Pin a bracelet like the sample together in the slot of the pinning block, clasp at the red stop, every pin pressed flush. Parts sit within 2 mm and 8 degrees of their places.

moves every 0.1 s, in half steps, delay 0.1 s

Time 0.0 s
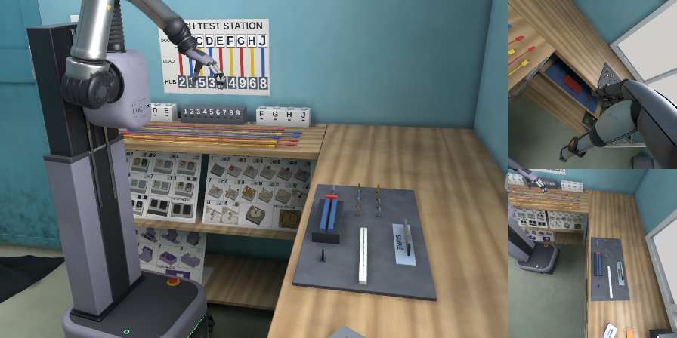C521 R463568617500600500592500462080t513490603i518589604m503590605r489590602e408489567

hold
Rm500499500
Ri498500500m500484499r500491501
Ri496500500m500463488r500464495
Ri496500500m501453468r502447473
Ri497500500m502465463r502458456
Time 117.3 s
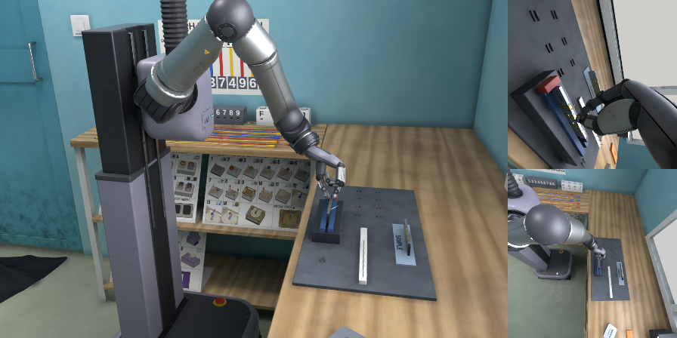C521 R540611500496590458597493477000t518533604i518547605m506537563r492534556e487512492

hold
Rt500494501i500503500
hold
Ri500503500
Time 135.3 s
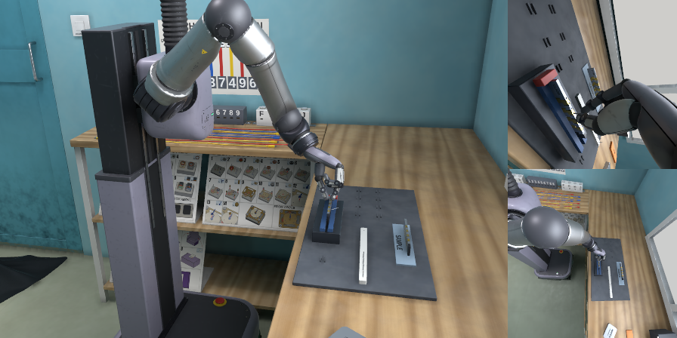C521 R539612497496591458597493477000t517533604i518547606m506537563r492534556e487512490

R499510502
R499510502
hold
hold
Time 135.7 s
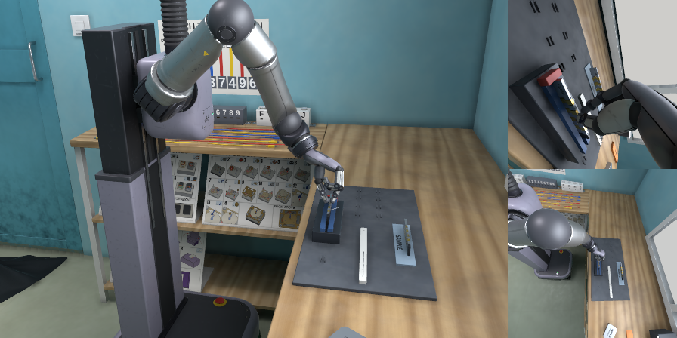C521 R539613497496590458597493477000t517533604i518547606m506537563r492534556e488513490

hold
hold
Rt500494501i500503500
hold
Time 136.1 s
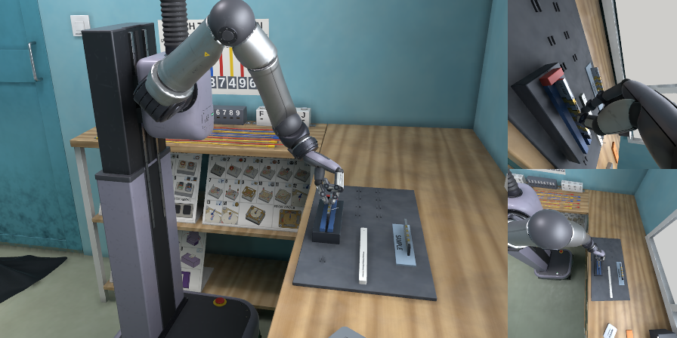C521 R539614497496590458597493477000t517533604i518547606m506537563r492534556e488513490

hold
Rt500498500
hold
hold
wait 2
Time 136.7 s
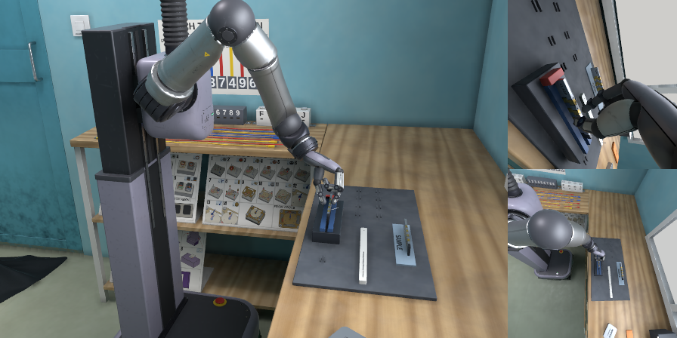C521 R539614497496590458597493477003t517528605i518550606m506537563r492534556e488513490

hold
R501486498
R503474488
R510470458
R519474425
R527484393
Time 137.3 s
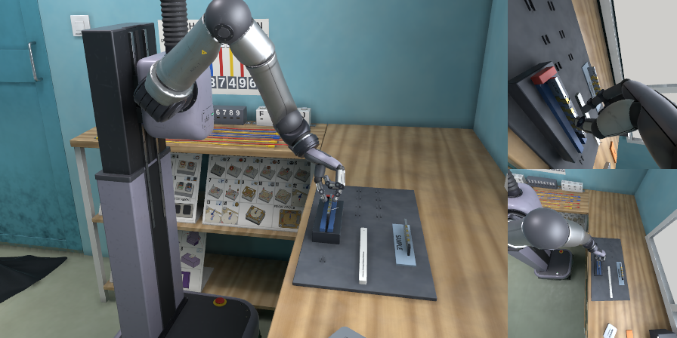C521 R540610494496591458597493477003t517528605i518550606m506537563r492534556e484511487

R531490374
R532496367
R533498370
R530506382
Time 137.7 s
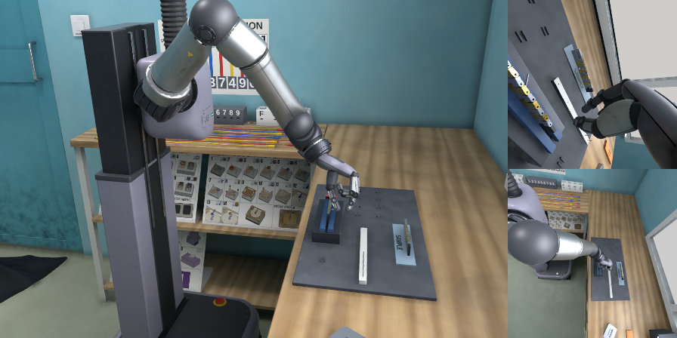C521 R545609474496591458597494476003t517528605i518550606m506537563r492534556e478513480

R526518395
R519536421498500499500
R512550446
R507554470
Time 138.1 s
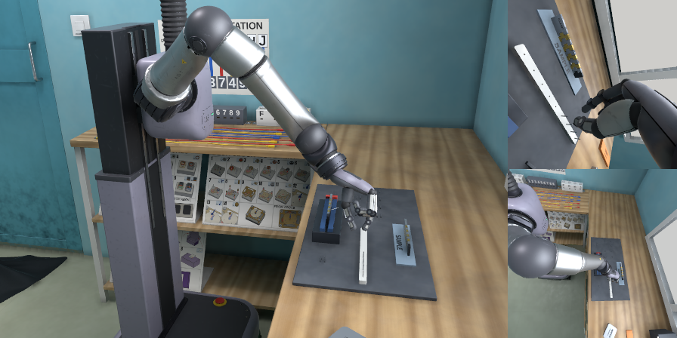C521 R549613458496591458597494477003t517528605i518550606m506537563r492534556e479519475

R504550486
R500540496
R499530502
R499518502
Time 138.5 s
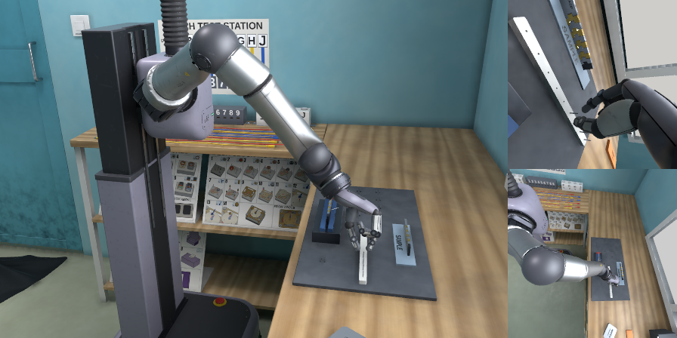C521 R550621455496590457597493476003t517528605i518550606m506537563r492534556e481525473

hold
hold
hold
hold
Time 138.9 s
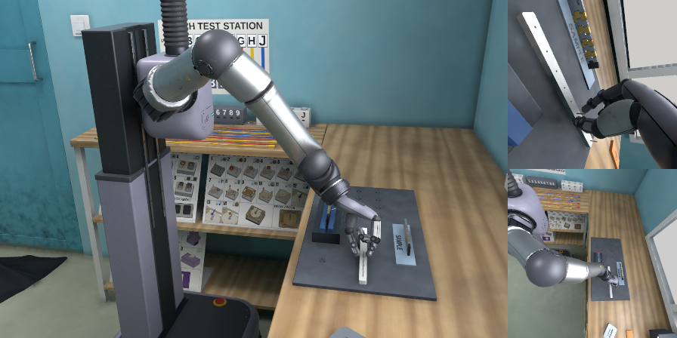C521 R550623455496590457597493476003t517528605i518550606m506537563r492534556e481526473

Rt500506500i500497500
hold
Rt500505499
hold
hold
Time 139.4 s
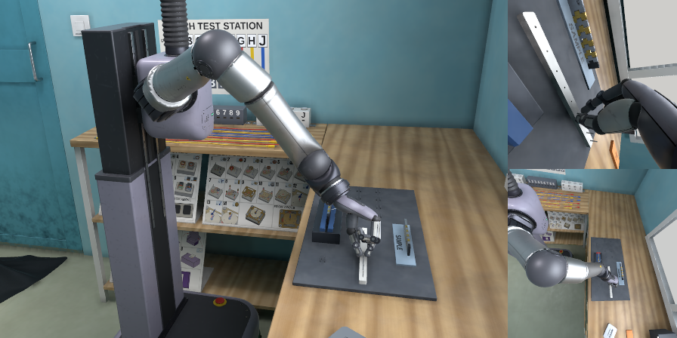C521 R550623455496590457597493476000t517533604i518547606m506537563r492534556e481526473

hold
hold
hold
hold
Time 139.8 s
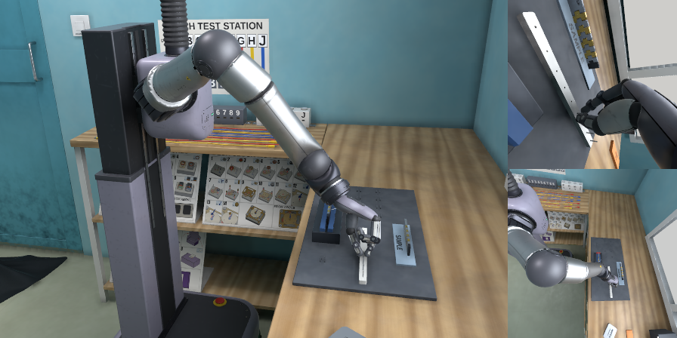C521 R550623455496590457597493476000t517534604i518547606m506537563r492534556e481526473

R499484502
R498468504
R498442510e485454519
R494424523e479440528
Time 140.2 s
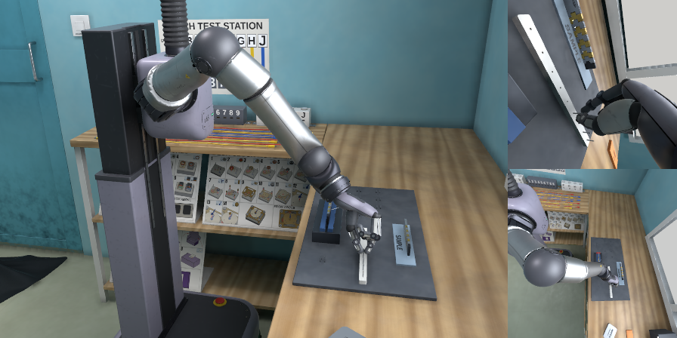C521 R550619455496590457597493476000t517534604i518547606m506537563r492534556e480523474

R485424552e478434534
R475436583e483440536
R469460607e494454537
R468480619
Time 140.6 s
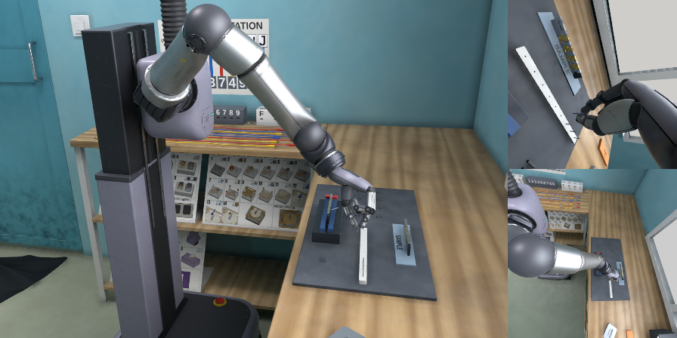C521 R547608466497590457597493477000t517534604i518547606m506537563r492534556e477514479

R467492617
R469498611
R470498599
R474500587
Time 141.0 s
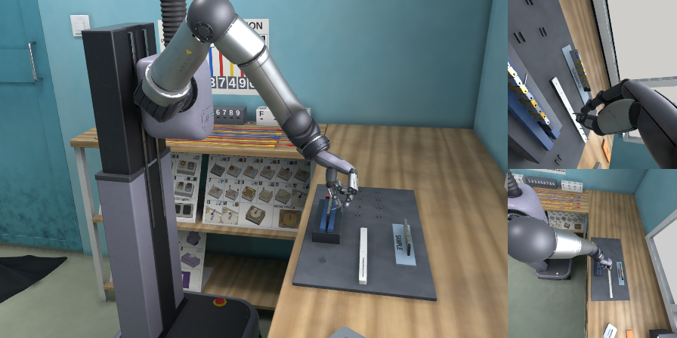C521 R542608484496590457597493476000t517534604i518547606m506537563r492534556e480510485

R478504571
R484506559
R491510540
R494514523
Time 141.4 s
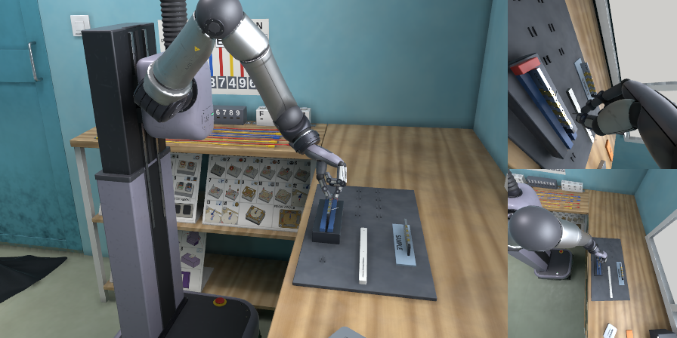C521 R539608494496590457597493477000t517534604i518547606m506537563r492534556e483510489

hold
R498506504
hold
hold
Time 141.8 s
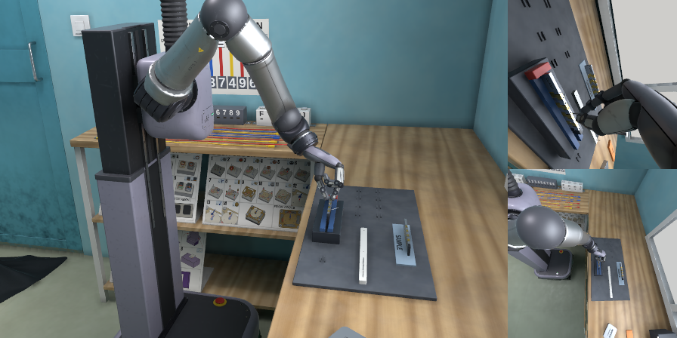C521 R539610495496590457597493476000t517534604i518547606m506537563r492534556e484511489

hold
R502502501
hold
R502504501
hold
R499502502
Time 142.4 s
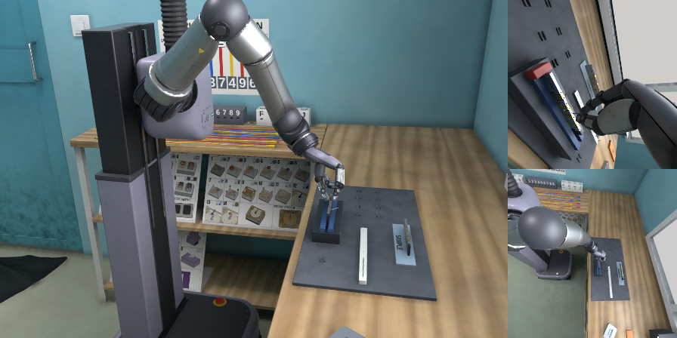C521 R539611495496590457597493476000t517534604i518547606m506537563r492534556e485511489

R499502502
hold
hold
hold
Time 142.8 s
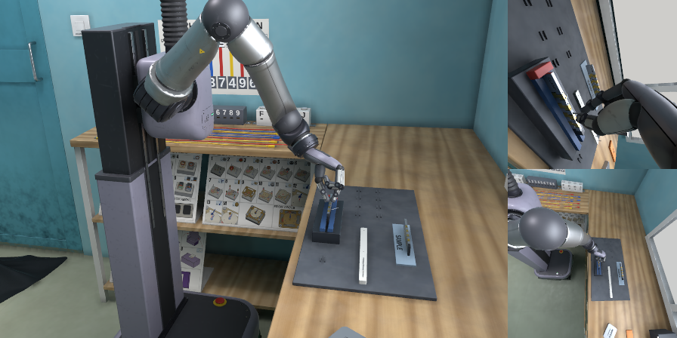C521 R539611495496590457597493476000t517534604i518547606m506537563r492534556e485511489

R501502503
R501506503
R501508503
R499508502
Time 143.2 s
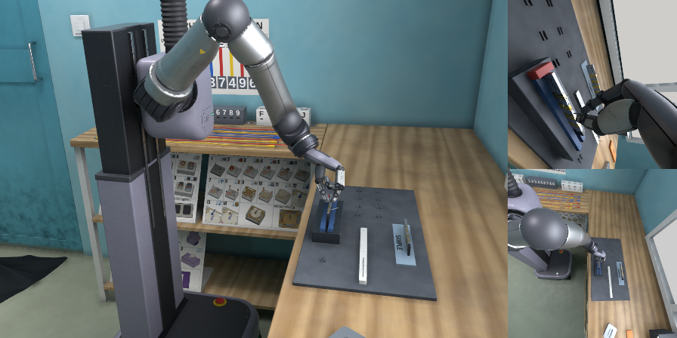C521 R539612495496590457597493476000t517534604i518547606m506537563r492534556e486512489

R499510502
R499508502
R499506502
hold
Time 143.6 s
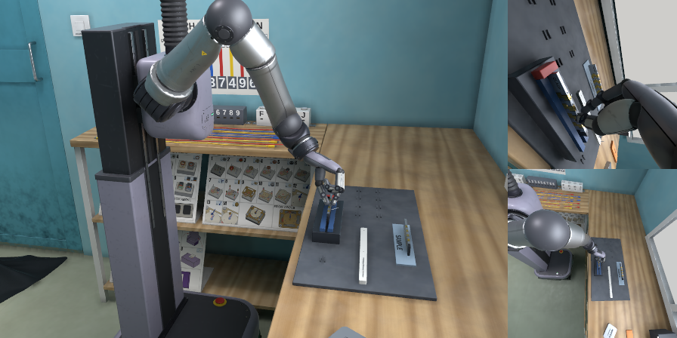C521 R539613495496590457597493476000t517534604i518547606m506537563r492534556e487513489

hold
hold
hold
hold
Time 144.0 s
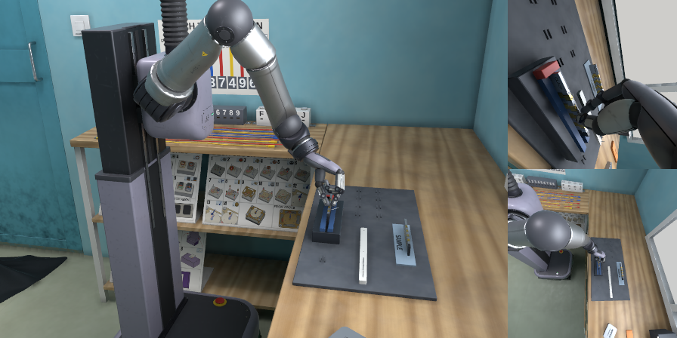C521 R539614495496590457597493477000t517534604i518547606m506537563r492534556e487513489

Rt500494501i500503500
hold
hold
hold
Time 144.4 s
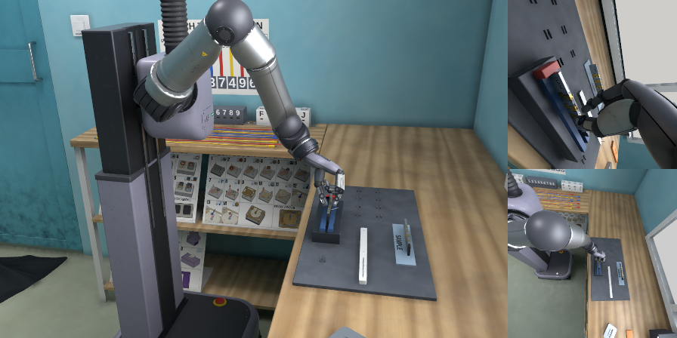C521 R539614495496590457597493476003t517528605i518550606m506537563r492534556e487513489

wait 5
R500486500
R502476492
R506470468
R513474438
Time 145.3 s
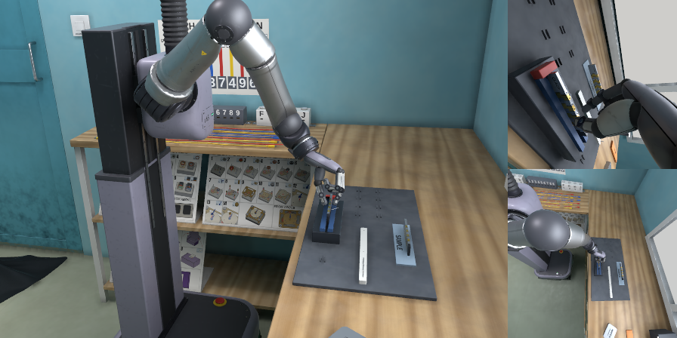C521 R540612494496590457597493476003t517528605i518550606m506537563r492534556e485511488

R520482408
R523492387
R525496377
R524498375
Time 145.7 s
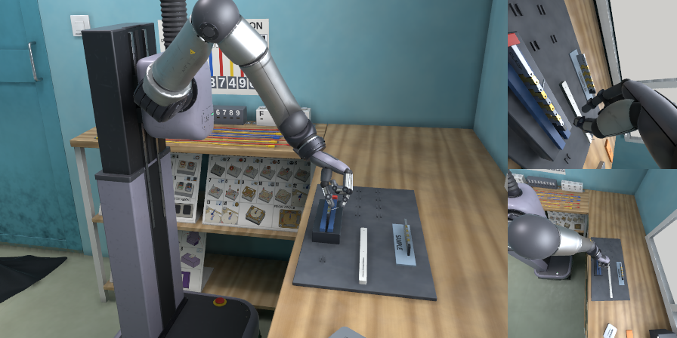C521 R543609480496591458597493476003t517528605i518550606m506537563r492534556e479512482

R524498379
R524502385
R520512399
R517526415499500497500
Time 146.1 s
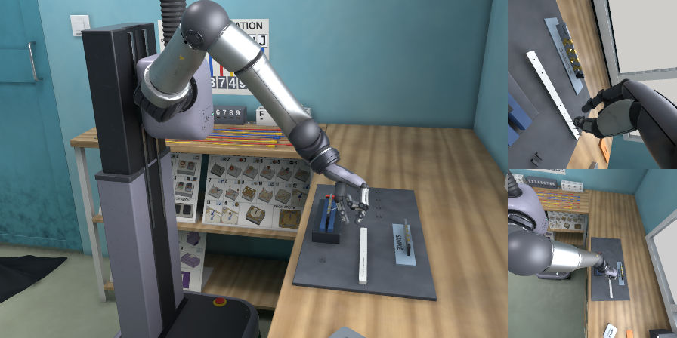C521 R547610460496591458597493476003t517528605i518550606m506537563r492534556e476515477

R511540441
R506550463
R504550482
R501546494
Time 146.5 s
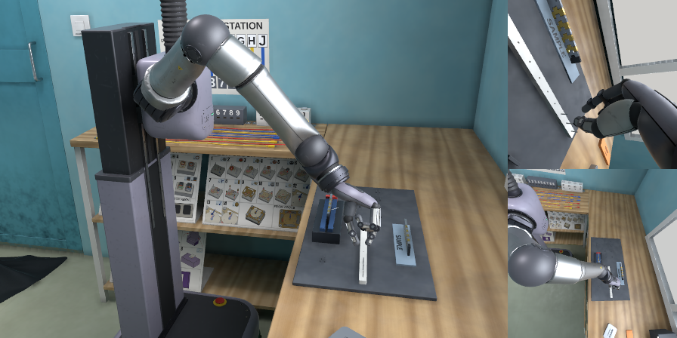C521 R548616450497590458597493476003t517528605i518550606m506537563r492534556e477523472

R498536499
R497526501
R499514502
hold
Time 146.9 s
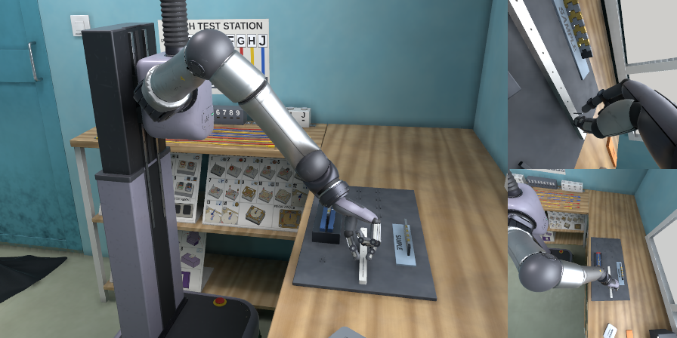C521 R548622450497590457597492476003t517528605i518550606m506537563r492534556e478527470

hold
hold
hold
Rt500506499i500497499
hold
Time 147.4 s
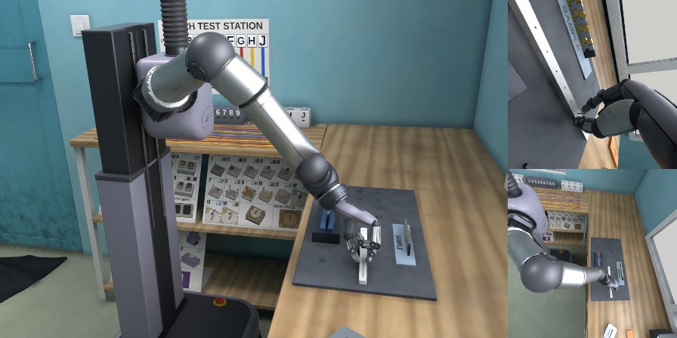C521 R549623450497590457597492476001t517529605i518549606m506537563r492534556e478527470

Ri500497500
hold
hold
hold
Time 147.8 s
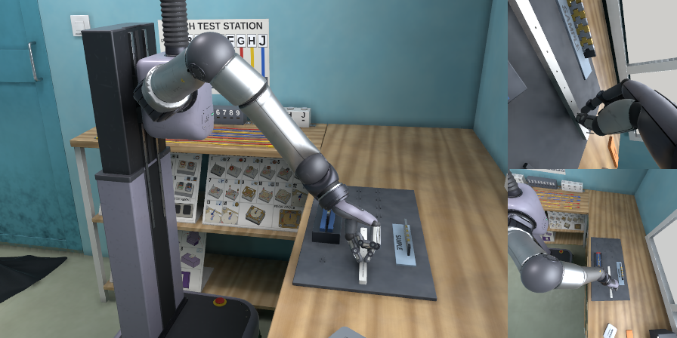C521 R549623450497590457597492476000t517533604i518547606m506537563r492534556e478527470

hold
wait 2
R499484502
R498466504e496472514
R497440512
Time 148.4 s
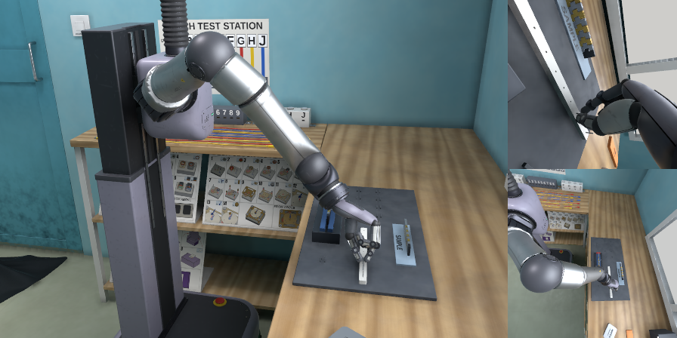C521 R549621450497590457597492476000t517533604i518547606m506537563r492534556e478526471

R494420528
R486422560
R478438591
R472464615
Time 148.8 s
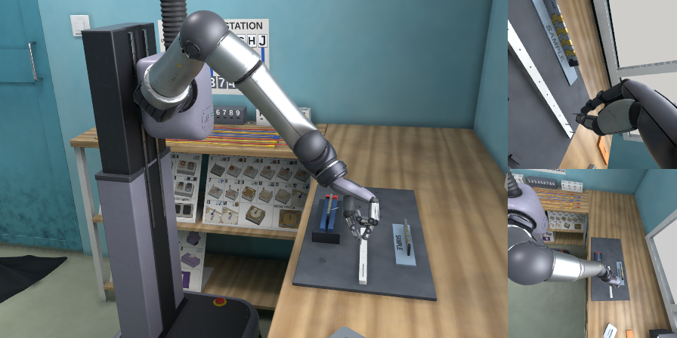C521 R547610457497590457597492477000t517533604i518547606m506537563r492534556e475516476

R469482626
R470494625
R470498618
R474500605
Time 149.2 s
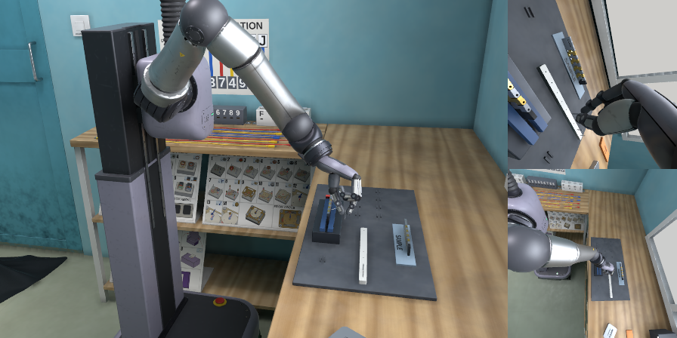C521 R542607477497590457597492476000t517533604i518547606m506537563r492534556e477511481

R477500593
R480502577
R484506563
R489510543
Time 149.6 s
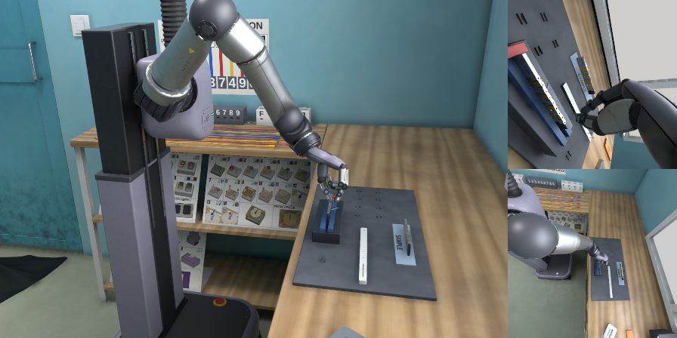C521 R539608490497590457597492476000t517533604i518547606m506537563r492534556e481510486

R495514526
hold
R500506504
hold
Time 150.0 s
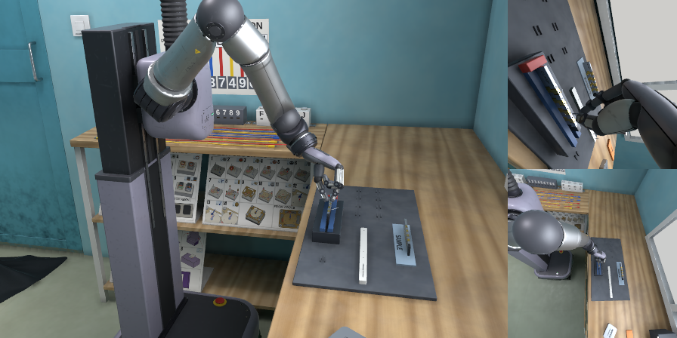C521 R538610493497590457597492476000t517533604i518547606m506537563r492534556e483511487

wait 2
R499500502
R499502502
hold
R501502503
R501502503
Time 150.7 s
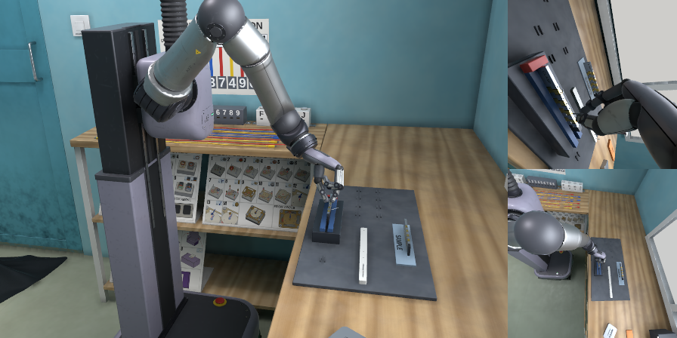C521 R539610493497590457597492476000t517533604i518547606m506537563r492534556e483511487

hold
hold
R499500502
hold
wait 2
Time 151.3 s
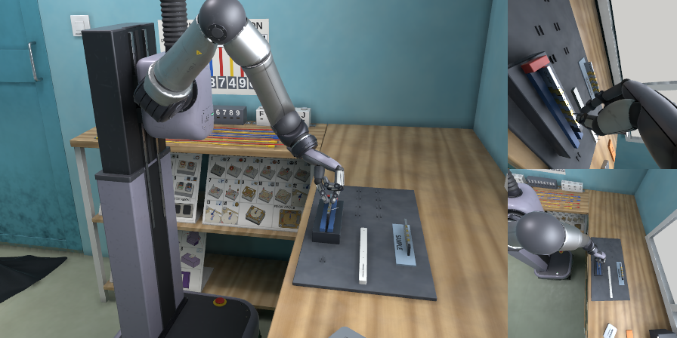C521 R539611493497590457597492476000t517533604i518547606m506537563r492534556e484512487

R499502502
R499506502
R499508502
R499510502
R499510502
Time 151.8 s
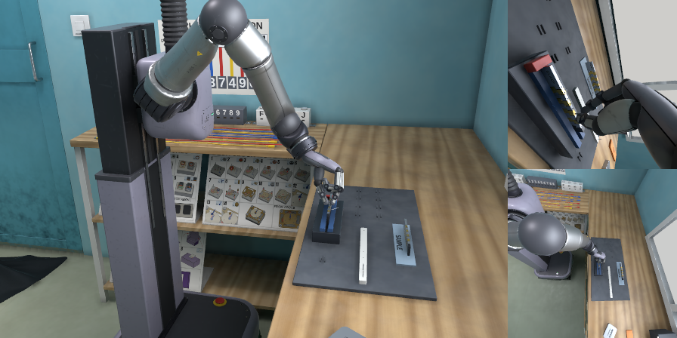C521 R539612493497590457597492476000t517533604i518547606m506537563r492534556e484513487

R499510502
hold
hold
hold
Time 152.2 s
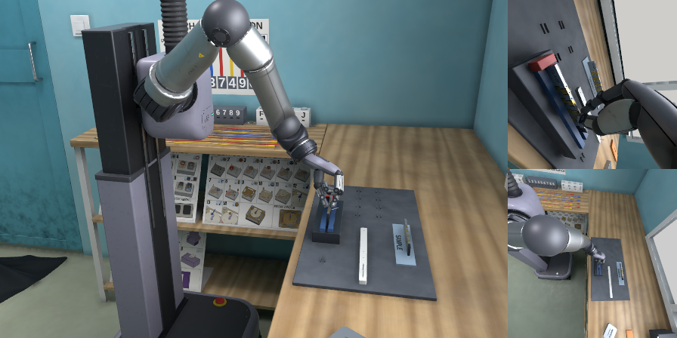C521 R539614493497590457597492476000t517533604i518547606m506537563r492534556e485514487

hold
Rt500495501i500503500
hold
hold
hold
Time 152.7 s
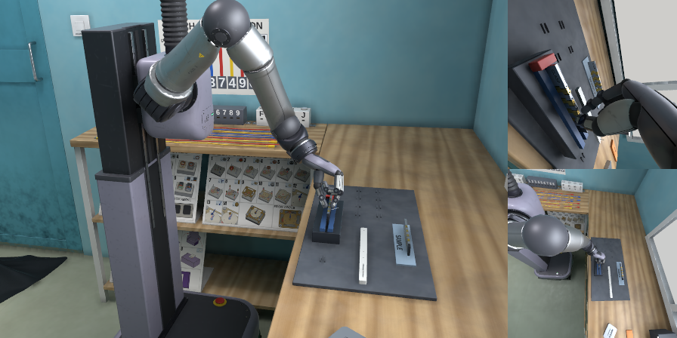C521 R538614493497590457597492476001t517529605i518549606m506537563r492534556e485514487

hold
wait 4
R501486498
R502474492
R506470463
